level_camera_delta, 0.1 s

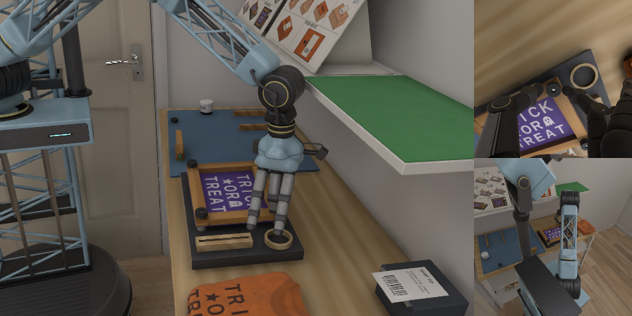R 125 530 839, 8 100 1, -35 4 -94, 35, tips 0 -31 176, 30 125 157, 0 28 178, -30 123 159. Base. Camera 621, 2 45 89, 100 -4 0

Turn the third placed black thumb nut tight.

R500501499496452500499t500500500i500500500m500500500r500502498 B500500500
